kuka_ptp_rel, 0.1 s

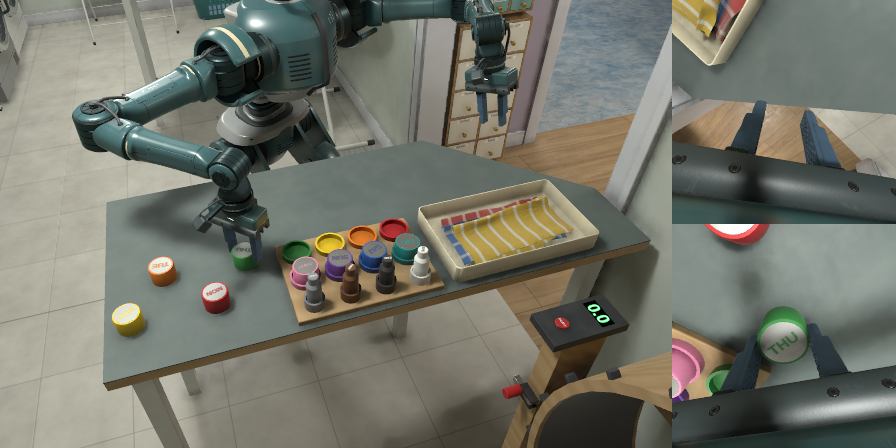R joints 85 95 -89 115 -91 87 -83, 332 -457 41, -1 -1 -100, -97 -23 1, 50. L joints 95 36 -82 91 83 -92 -38, 544 158 144, 24 -1 -97, -97 5 -25, 39. Torso joints 292. Base. Camera 1006 -916 822, -50 55 -67, 75 66 -2

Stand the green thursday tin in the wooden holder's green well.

R: PTP_REL {A1 0.78, A2 -0.10, A3 1.42, A4 -0.01, A5 0.85, A6 2.02, A7 0.08}
R: GRIP(43.7)
